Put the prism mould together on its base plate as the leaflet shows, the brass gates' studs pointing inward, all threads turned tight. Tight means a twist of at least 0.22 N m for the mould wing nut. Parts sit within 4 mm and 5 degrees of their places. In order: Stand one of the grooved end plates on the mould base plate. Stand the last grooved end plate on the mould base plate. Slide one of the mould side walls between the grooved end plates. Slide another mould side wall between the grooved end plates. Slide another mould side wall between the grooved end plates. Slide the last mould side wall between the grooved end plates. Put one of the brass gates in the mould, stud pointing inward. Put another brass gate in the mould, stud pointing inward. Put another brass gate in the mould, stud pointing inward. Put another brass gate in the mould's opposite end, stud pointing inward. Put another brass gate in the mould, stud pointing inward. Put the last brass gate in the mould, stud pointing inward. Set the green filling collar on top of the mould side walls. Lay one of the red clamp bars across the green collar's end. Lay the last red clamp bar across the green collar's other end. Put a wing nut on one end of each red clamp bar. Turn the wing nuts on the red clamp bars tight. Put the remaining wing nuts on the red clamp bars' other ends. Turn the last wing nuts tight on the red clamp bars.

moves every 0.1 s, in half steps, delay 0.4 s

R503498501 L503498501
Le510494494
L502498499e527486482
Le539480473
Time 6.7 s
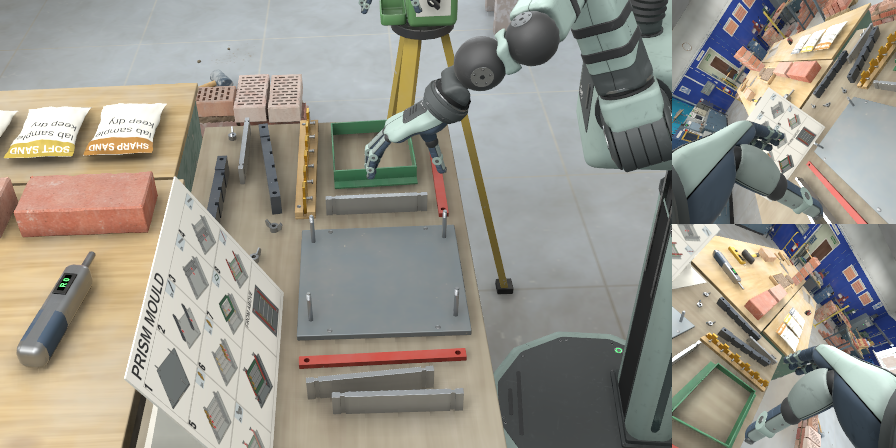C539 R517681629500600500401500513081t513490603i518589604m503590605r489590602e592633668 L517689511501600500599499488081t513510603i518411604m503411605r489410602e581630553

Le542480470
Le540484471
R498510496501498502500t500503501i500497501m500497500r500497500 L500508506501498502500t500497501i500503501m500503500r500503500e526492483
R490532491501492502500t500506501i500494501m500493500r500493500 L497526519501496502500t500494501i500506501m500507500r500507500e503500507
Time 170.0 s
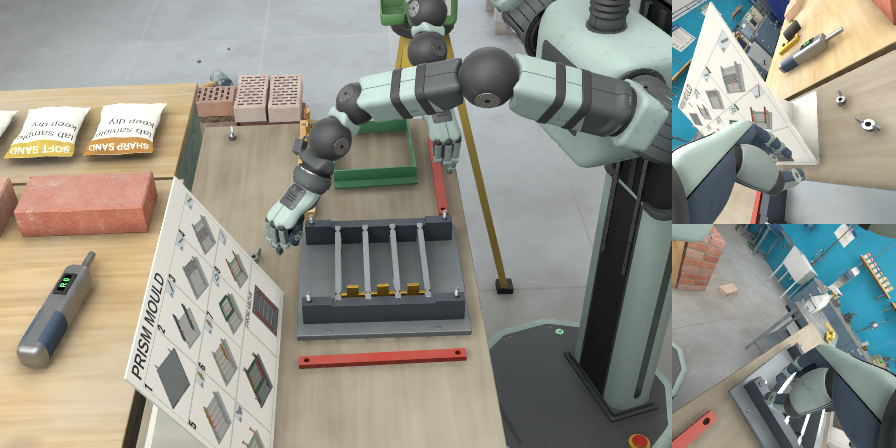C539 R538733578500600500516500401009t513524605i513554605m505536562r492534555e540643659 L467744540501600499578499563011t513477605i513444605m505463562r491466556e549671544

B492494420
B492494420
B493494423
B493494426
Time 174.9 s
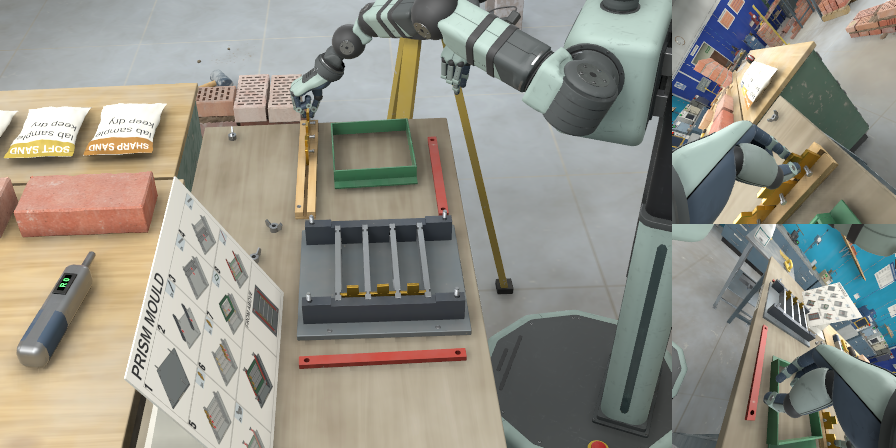C539 R552733644500600500449500414009t513524605i513554605m505536562r492534555e605643705 L473756661501600499600499497000t513468604i514454605m505463556r492466550e537678612

L510432455501518502500
L515458431501528502500m500499499r500499499
L518482417502534499500
L520494412502536499500
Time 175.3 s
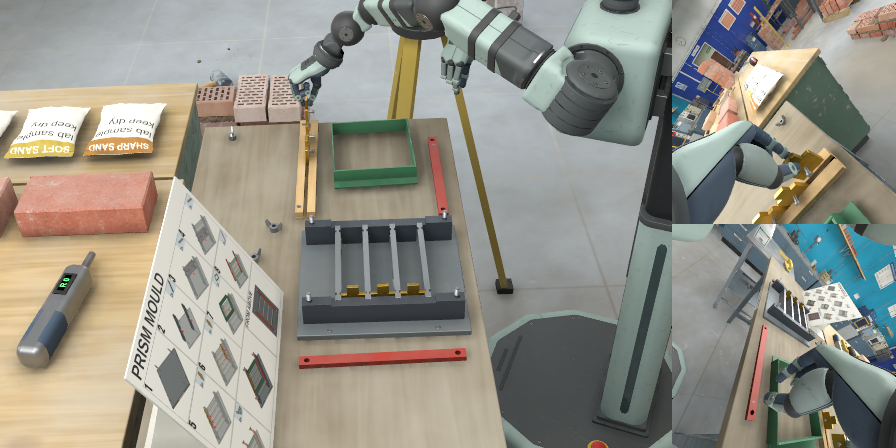C539 R552733644500600500449500414009t513524605i513554605m505536562r492534555e605643705 L473746661500600499600499497000t513468604i514454605m505463554r492465548e539672611

L520498412501536502500
L520498412501538502500
L521498414500538500500e494490386
L520498412500536500500
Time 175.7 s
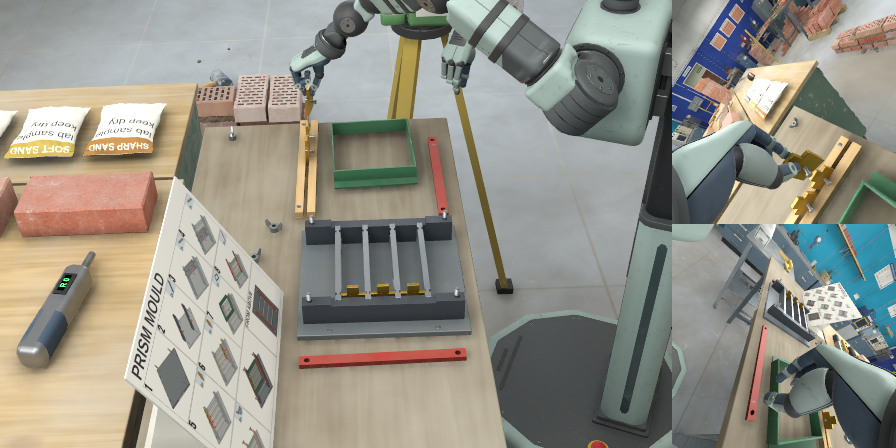C539 R552733644500600500449500414009t513524605i513554605m505536562r492534555e605643705 L475736651499600499598501482000t513468604i514454605m505462553r491465547e536656593

L519498410500536500500
L521498409500536500500
L522500411500538500500
L521498414500538500500
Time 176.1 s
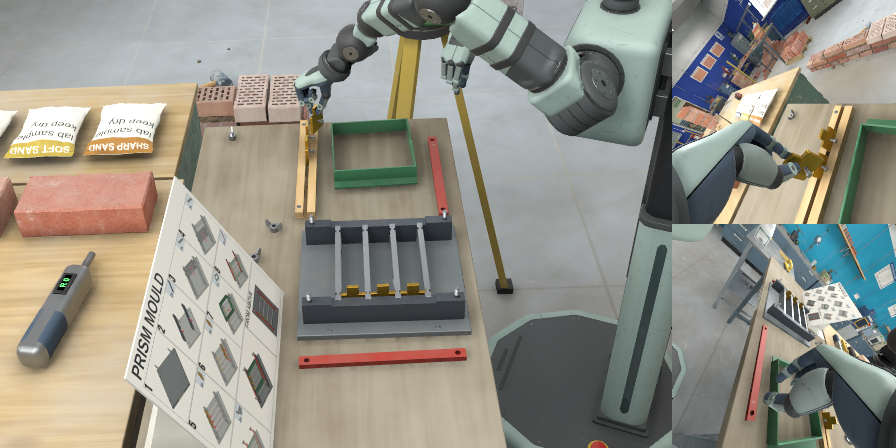C539 R552733644500600500449500414009t513524605i513554605m505536562r492534555e605644705 L480736630498600500588502452000t513468604i514454605m505462553r491464547e535650569

L520498412500538500500
L521498414500536500500
L521500414500536500500
L521500414500538500500e531526433
